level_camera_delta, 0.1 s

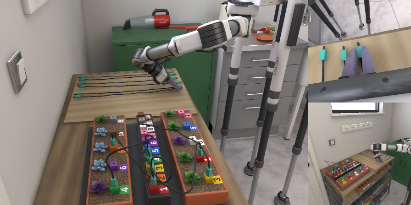R 100 574 1194, 73 67 10, 15 -2 -99, 11. Base. Camera 609, -1 48 87, 100 1 0

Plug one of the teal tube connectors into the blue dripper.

R500467483493495513489 B500500500
